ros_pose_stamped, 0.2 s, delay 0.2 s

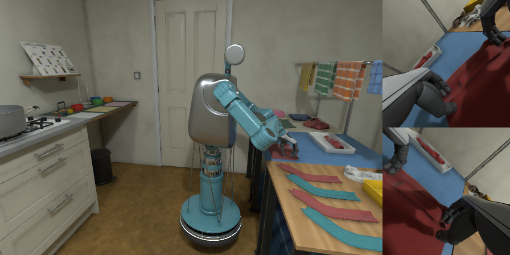R 462 -101 805, 0 0 -100, 100 -2 0, 27, tips 15 26 124, 21 68 125, 4 68 125. L 462 90 803, 0 0 -100, -100 2 0, 27, tips 15 -26 124, 21 -68 125, 5 -68 125. Base. Camera 102 -1347 1322, -18 94 -29, 98 18 0
right_pose: {position: {x: 0.4625, y: -0.1006, z: 0.8046}, orientation: {x: 0.714, y: 0.700, z: 0.001, w: 0.001}}
right_gripper: {position: 0.0272}
right_thumb: {thumb_x: 0.0148, thumb_y: 0.0258, thumb_z: 0.1245}
right_index: {index_x: 0.0211, index_y: 0.0678, index_z: 0.1251}
right_middle: {middle_x: 0.0040, middle_y: 0.0682, middle_z: 0.1254}
left_pose: {position: {x: 0.4624, y: 0.0901, z: 0.8027}, orientation: {x: -0.701, y: 0.713, z: -0.001, w: 0.000}}
left_gripper: {position: 0.0269}
left_thumb: {thumb_x: 0.0155, thumb_y: -0.0261, thumb_z: 0.1244}
left_index: {index_x: 0.0213, index_y: -0.0681, index_z: 0.1255}
left_middle: {middle_x: 0.0045, middle_y: -0.0678, middle_z: 0.1251}
base: {forward: 0.0000, left: 0.0000, turn_left: 0.000}

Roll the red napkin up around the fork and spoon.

right_pose: {position: {x: 0.4522, y: -0.1004, z: 0.8193}, orientation: {x: 0.714, y: 0.700, z: 0.001, w: 0.001}}
right_thumb: {thumb_x: 0.0148, thumb_y: 0.0260, thumb_z: 0.1245}
right_index: {index_x: 0.0212, index_y: 0.0684, index_z: 0.1253}
right_middle: {middle_x: 0.0041, middle_y: 0.0687, middle_z: 0.1253}
left_pose: {position: {x: 0.4522, y: 0.0902, z: 0.8167}, orientation: {x: -0.701, y: 0.713, z: -0.001, w: 0.000}}
left_gripper: {position: 0.0273}
left_thumb: {thumb_x: 0.0156, thumb_y: -0.0252, thumb_z: 0.1247}
left_index: {index_x: 0.0211, index_y: -0.0680, index_z: 0.1261}
left_middle: {middle_x: 0.0046, middle_y: -0.0679, middle_z: 0.1250}
base: {forward: -0.0001, left: 0.0000, turn_left: 0.000}
